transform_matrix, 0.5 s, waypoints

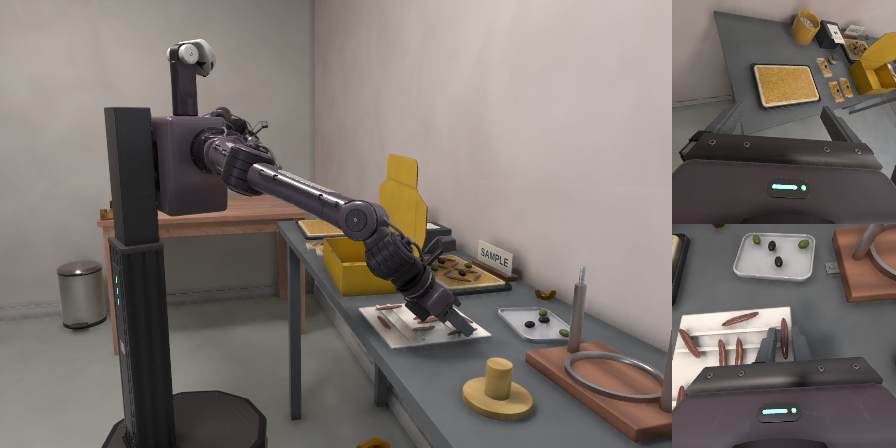R 244 -879 26, 68 -25 -69, -34 -94 0, 21. L 470 225 233, 42 -66 -62, -65 -70 31, 110. Base. Camera -441 -1415 394, 58 79 -21, 81 -59 1
right matrix: 0.653 -0.344 0.675 0.244 -0.238 -0.939 -0.248 -0.879 0.719 0.001 -0.695 0.026; gripper: 0.021
left matrix: 0.635 -0.649 0.418 0.470 -0.276 -0.696 -0.663 0.225 0.722 0.305 -0.621 0.233; gripper: 0.110
base: 0.000 0.000 0.000

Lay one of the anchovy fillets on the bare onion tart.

right matrix: 0.652 -0.344 0.676 0.244 -0.237 -0.939 -0.249 -0.879 0.720 0.002 -0.694 0.026; gripper: 0.009
left matrix: 0.634 -0.650 0.419 0.470 -0.275 -0.696 -0.664 0.225 0.723 0.305 -0.620 0.233
